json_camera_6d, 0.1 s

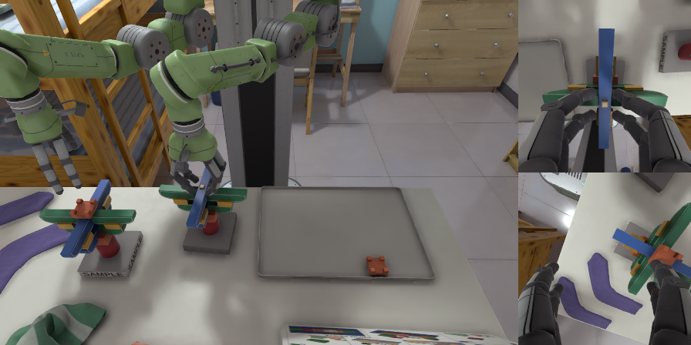R -433 -18 707, 3 73 69, 44 61 -66, 126, tips 18 -74 147, 18 74 147, -18 74 147, -18 -74 147. L -129 26 706, 3 73 68, -99 -6 10, 23, tips 18 19 146, 18 -20 147, -18 -20 146, -18 20 146. Base. Camera 688, -3 -73 -69
{"right": {"position": [-0.433, -0.018, 0.707], "rotation": [0.896, -0.324, 0.303, 0.442, 0.607, -0.660], "gripper": 0.126, "thumb": [0.018, -0.074, 0.147], "index": [0.018, 0.074, 0.147], "middle": [-0.018, 0.074, 0.147], "ring": [-0.018, -0.074, 0.147]}, "left": {"position": [-0.129, 0.026, 0.706], "rotation": [-0.111, 0.680, -0.724, -0.993, -0.056, 0.100], "gripper": 0.023, "thumb": [0.018, 0.019, 0.146], "index": [0.018, -0.020, 0.147], "middle": [-0.018, -0.020, 0.146], "ring": [-0.018, 0.020, 0.146]}, "base": [0.000, 0.000, 0.000]}

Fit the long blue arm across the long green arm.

{"right": {"position": [-0.433, -0.017, 0.707], "rotation": [0.896, -0.324, 0.303, 0.442, 0.607, -0.660], "gripper": 0.126, "thumb": [0.018, -0.074, 0.147], "index": [0.018, 0.074, 0.147], "middle": [-0.018, 0.074, 0.147], "ring": [-0.018, -0.074, 0.147]}, "left": {"position": [-0.129, 0.025, 0.705], "rotation": [-0.111, 0.682, -0.722, -0.993, -0.055, 0.101], "gripper": 0.015, "thumb": [0.018, 0.015, 0.147], "index": [0.018, -0.015, 0.146], "middle": [-0.018, -0.016, 0.147], "ring": [-0.018, 0.015, 0.147]}, "base": [0.000, 0.000, 0.000]}
